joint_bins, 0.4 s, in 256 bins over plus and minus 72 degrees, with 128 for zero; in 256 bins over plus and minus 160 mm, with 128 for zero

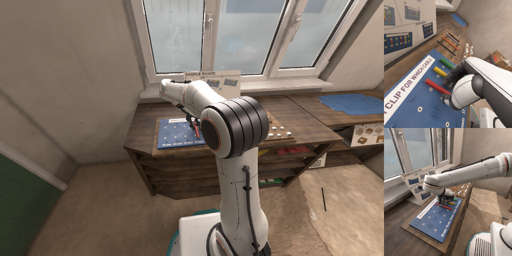R joints -19 18 91 -68 103 83, 599 46 61, 0 -1 -100, 2 -100 1, 23, tips 21 45 177, 34 88 178, 9 89 178, -14 57 88, -31 56 80. Torso joints 284. Base. Head -7 42. Camera 24 147 578, 74 -9 -67, -12 -99 0

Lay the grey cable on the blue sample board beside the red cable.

128 126 124 125 135 121 43 128 128 128 128 128 128 128 127 127 128 128 131 129 128 129 128 128 128 128 128 128
